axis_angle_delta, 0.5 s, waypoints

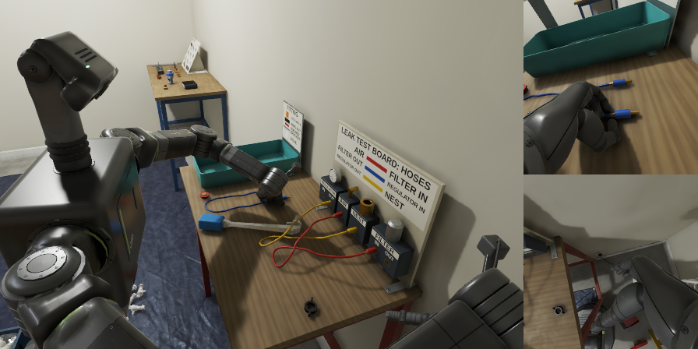R 571 -305 1053, -30 62 -72, 74 -32 -59, 96, tips 15 -12 123, 21 106 124, 4 106 125, -13 107 122, -28 104 102. L 494 393 846, 36 15 -92, 38 -92 0, 8, tips 18 -31 106, 18 -63 108, 7 -44 74, -10 -40 66, -22 -39 59. Base. Camera 258 -570 1549, 15 85 -51, 98 -18 0

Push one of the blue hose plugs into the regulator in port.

right position: 0.0 0.0 0.0; rotation: 0.70 0.68 0.19 0.1; thumb: 0.0 0.0 0.0
left position: 0.0 0.0 -0.1; rotation: -0.87 0.48 -0.12 0.1; gripper: 0.0; thumb: 0.0 -0.5 0.0; index: 0.1 0.8 0.1; middle: 0.0 0.0 0.0; ring: 0.0 -0.1 -0.1; little: 0.1 0.0 -0.1
base: 0.0 0.0 0.0
